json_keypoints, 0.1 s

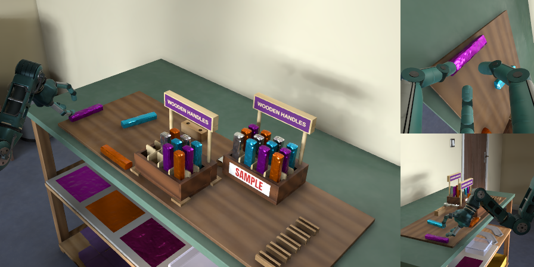R 357 389 82, 62 35 -70, 75 -54 39, 41, tips 0 -29 152, 25 14 152, -25 15 153. Base. Camera 436 -1001 834, 23 80 -55, 96 -26 2
{"arm": {"points": [282.7, 347.4, 166.4, 334.2, 405.5, 70.0, 379.7, 372.9, 93.8], "thumb": [0.0, -28.6, 152.2], "index": [24.6, 14.2, 152.4], "middle": [-25.1, 14.5, 152.6]}, "base": [0.0, 0.0, 0.000]}

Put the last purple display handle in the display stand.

{"arm": {"points": [280.2, 353.8, 165.1, 330.1, 413.0, 68.6, 375.3, 377.8, 89.6], "thumb": [0.0, -28.3, 152.8], "index": [23.8, 14.1, 152.0], "middle": [-24.8, 14.9, 152.6]}, "base": [0.1, 0.0, 0.000]}
